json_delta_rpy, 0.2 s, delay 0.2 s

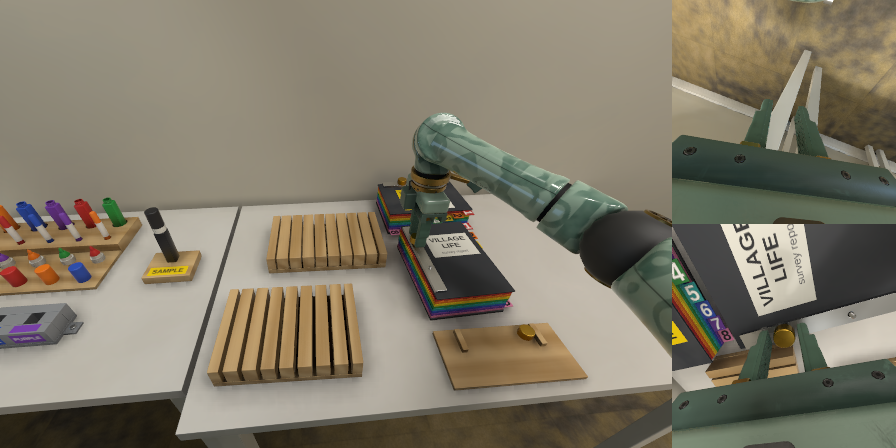R 605 -290 940, -1 0 -100, -99 14 1, 32. L 294 149 662, 19 -22 -96, 8 97 -21, 28. Base. Head -12 37. Camera 172 -19 1336, 78 -17 -61, -21 -98 0

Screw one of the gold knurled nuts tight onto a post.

{"right": {"position": {"x": 0.6, "y": 0.0, "z": -0.4}, "rotation": {"roll": 0.1, "pitch": 0.1, "yaw": 23.1}}}
